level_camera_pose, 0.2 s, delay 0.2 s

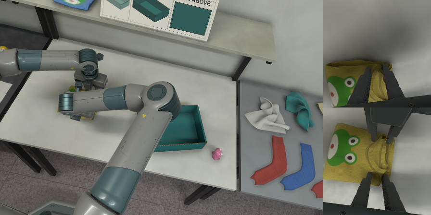R -206 957 533, 4 93 37, 98 4 -21, 25. L -186 955 637, -1 100 5, 98 2 -21, 28. Base. Camera 1745, 12 84 53, 99 -14 0
R449739383504593537598504479025 L454739409499600505598502479028 B500500500

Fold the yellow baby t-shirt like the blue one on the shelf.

R448739383504593538598504479019 L453739409499600506598502479022
